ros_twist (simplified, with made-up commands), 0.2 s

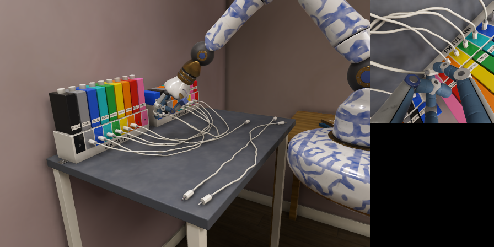R 646 131 95, 55 24 -80, 74 30 60, 17, tips 0 24 113, 12 3 147, -12 3 148. Base. Camera 36 803 352, 57 -76 -31, -81 -59 -4

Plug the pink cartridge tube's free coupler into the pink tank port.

twist: {linear: {x: 0.100, y: -0.061, z: -0.023}, angular: {x: -0.06, y: 0.06, z: -0.72}}
gripper: {position: 0.001}
thumb: {thumb_x: 0.000, thumb_y: 0.000, thumb_z: 0.000}
index: {index_x: 0.000, index_y: 0.000, index_z: 0.000}
middle: {middle_x: 0.000, middle_y: 0.000, middle_z: 0.000}
cmd_vel: {linear: {x: 0.000, y: 0.000}, angular: {z: 0.00}}
